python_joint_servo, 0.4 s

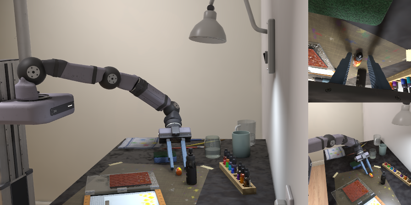R joints -38 93 35 -45 75 127, 568 159 21, 25 -67 -70, 93 36 -2, 40. Torso joints 860. Camera 958 -1410 524, -29 95 -15, 96 28 -5
arm.servo_j([-0.660, 1.615, 0.604, -0.777, 1.316, 2.210])
arm.gripper.move(0.040)
torso.move(0.860)

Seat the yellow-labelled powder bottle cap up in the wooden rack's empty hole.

arm.servo_j([-0.661, 1.610, 0.613, -0.781, 1.310, 2.211])
arm.gripper.move(0.012)
